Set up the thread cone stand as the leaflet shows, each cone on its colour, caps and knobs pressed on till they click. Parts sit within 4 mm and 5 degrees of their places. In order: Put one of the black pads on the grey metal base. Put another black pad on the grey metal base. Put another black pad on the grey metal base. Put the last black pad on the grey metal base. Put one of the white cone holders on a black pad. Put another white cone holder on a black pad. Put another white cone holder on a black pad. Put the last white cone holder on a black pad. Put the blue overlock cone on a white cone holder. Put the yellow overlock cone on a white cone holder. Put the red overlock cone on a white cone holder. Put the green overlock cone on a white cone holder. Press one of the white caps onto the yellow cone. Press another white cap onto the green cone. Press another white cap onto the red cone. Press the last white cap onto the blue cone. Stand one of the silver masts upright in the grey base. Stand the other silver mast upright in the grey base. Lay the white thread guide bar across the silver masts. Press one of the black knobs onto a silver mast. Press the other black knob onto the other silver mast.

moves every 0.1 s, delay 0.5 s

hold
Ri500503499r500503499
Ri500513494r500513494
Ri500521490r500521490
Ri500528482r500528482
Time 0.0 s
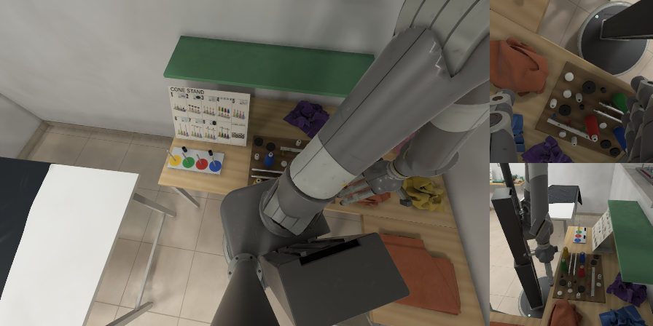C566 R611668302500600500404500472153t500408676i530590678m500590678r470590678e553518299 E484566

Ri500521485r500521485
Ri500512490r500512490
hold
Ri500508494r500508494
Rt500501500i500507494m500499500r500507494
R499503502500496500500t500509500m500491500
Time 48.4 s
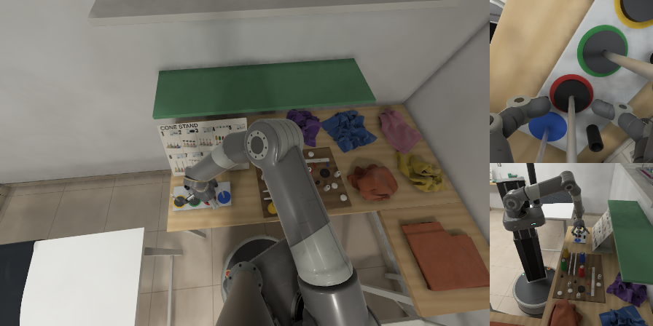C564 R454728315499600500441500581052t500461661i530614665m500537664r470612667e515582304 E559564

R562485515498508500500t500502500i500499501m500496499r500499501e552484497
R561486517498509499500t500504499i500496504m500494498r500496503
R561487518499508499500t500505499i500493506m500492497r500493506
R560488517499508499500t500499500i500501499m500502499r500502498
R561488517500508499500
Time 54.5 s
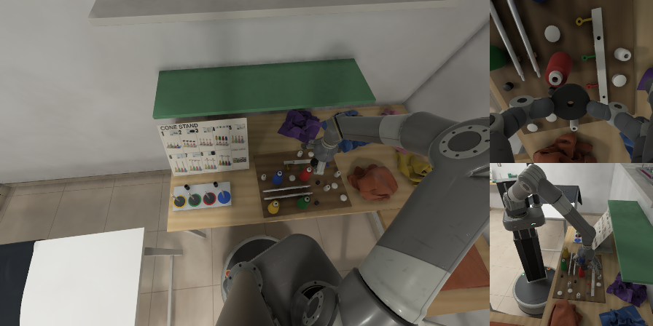C564 R583701351505600498516501599041t500466658i530604672m500530660r470605672e592560286 E559564

R438498482e468495507
R438498481e467496506
R438498480500500501500i500498501r500498501e467497504
R438498479501500502500e467498503
R438498479e467499503
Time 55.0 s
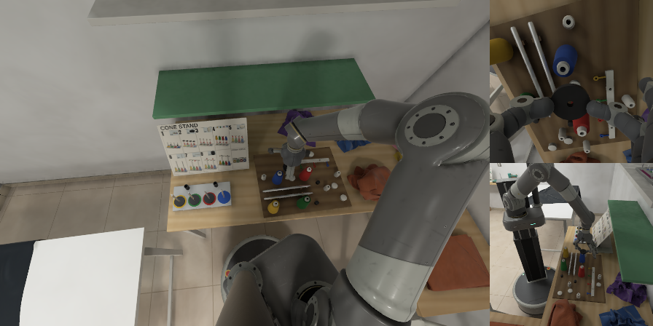C564 R547697343507600497515501599041t500466659i530598675m500530660r470599674e573552290 E559564

R438498479501500502500e467500503
R439499478501500503500e467502502
R441501478501500504500e468504502
R446503480500500504500e470507502
R459505485500500503500e476507502
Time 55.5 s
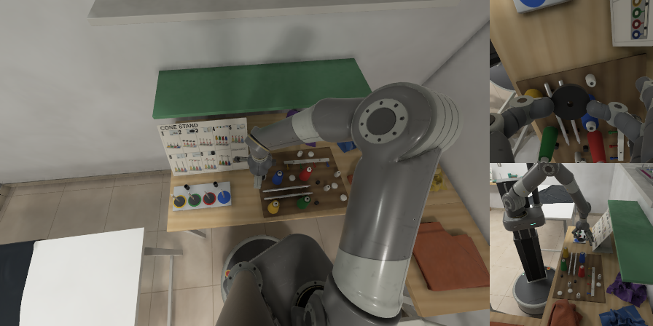C564 R513696332506600498516501599041t500466659i530595676m500530660r470596676e554550292 E559564

R473505490e484506502
R488502495e493503501
R497500498e499501500
Re502500500
hold
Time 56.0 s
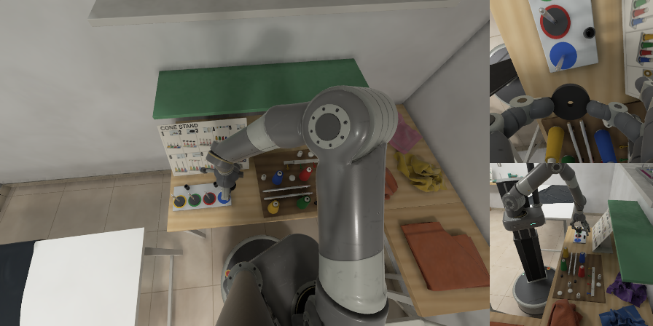C564 R480697320502600499516500599041t500466659i530595676m500530660r470596676e535551294 E559564

R500501500
R500505500501500501500
R500509501
R501511500501500500500
R500511500
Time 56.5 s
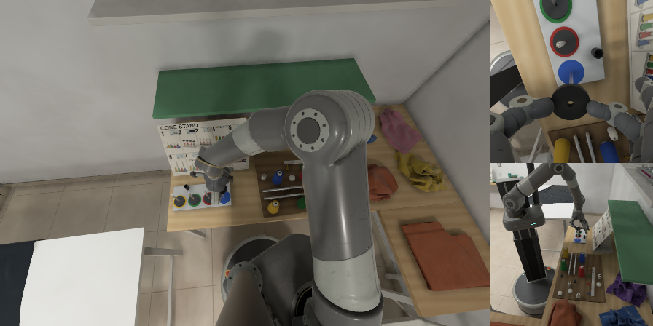C564 R472698317500600500516500599041t500466659i530595676m500530660r470596676e530553294 E559564

R500511500
R500514500
R500526500
R500538500
R500543500
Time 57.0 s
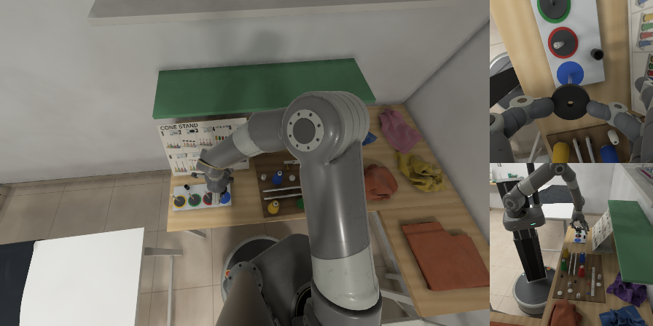C564 R472701318500600501516499599041t500466659i530595676m500530660r470596676e529554295 E559564

R500540500e486528511
R500528500e490522508
R500517500
R500507500
R500502500
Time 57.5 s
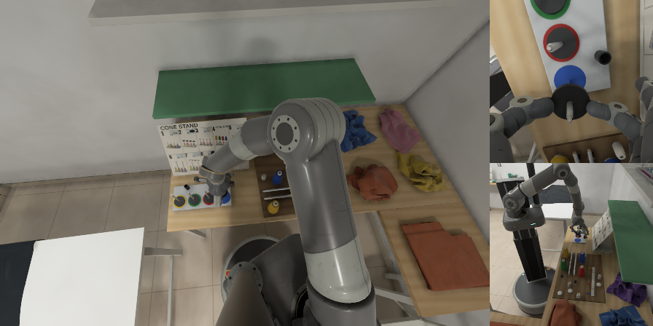C564 R472714318500600501516499599041t500466659i530595676m500530660r470596676e524563299 E559564

hold
hold
Rt500507497m500489496
Rt500501500m500499500
Rt500498500m500501500
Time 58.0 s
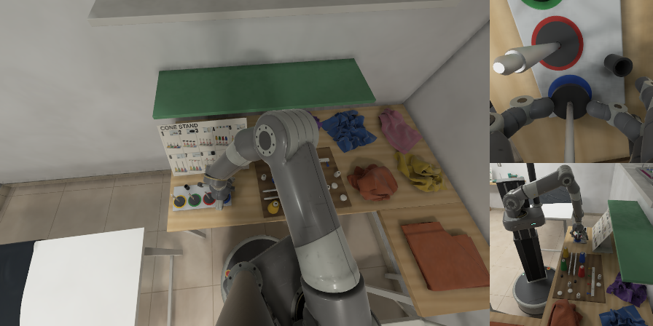C564 R472728318500600501516499599041t500466659i530595676m500530660r470596676e519573303 E559564

Rt500497500m500503500
Rt500495500m500505500
Rt500495503i500512494m500507503r500512494
Ri500517491r500518489
Rt500499502i500521487m500503502r500523485
R502495500t500501500i500518487r500516489
R504487501500499500500i500513490r500512491
